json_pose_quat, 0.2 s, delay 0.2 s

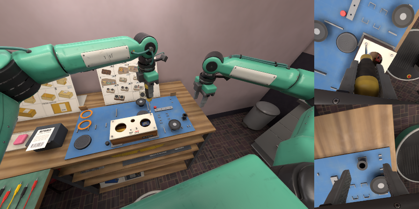R 476 -376 180, 0 0 -100, -100 8 0, 55. L 546 -125 247, 0 -2 -100, -98 -17 1, 29. Base. Camera 133 -28 576, 68 -23 -70, -32 -95 0
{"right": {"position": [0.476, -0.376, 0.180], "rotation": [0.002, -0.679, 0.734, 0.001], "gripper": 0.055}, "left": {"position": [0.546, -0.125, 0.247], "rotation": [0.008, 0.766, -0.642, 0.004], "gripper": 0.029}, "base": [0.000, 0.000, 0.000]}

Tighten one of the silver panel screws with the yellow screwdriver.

{"right": {"position": [0.476, -0.377, 0.180]}, "left": {"position": [0.546, -0.125, 0.246], "rotation": [0.005, 0.968, -0.250, 0.005], "gripper": 0.000}}
